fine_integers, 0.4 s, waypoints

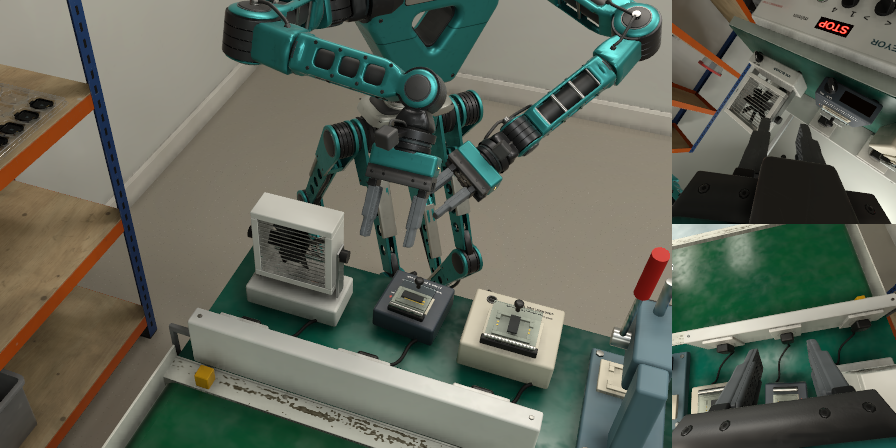R 584 -360 1013, 43 -44 -79, -71 -71 1, 54. L 415 -176 879, 13 -93 -35, 87 28 -41, 33. Camera 1281 -761 1741, -68 31 -66, 41 91 1
58416,-35977,101332,25435,-10515,8698,5410,41501,-17603,87904,10025,18927,-12011,3300

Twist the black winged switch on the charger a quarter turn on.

58431,-35967,101347,25439,-10514,8700,5410,43810,-19729,82019,4436,19925,-12605,3001
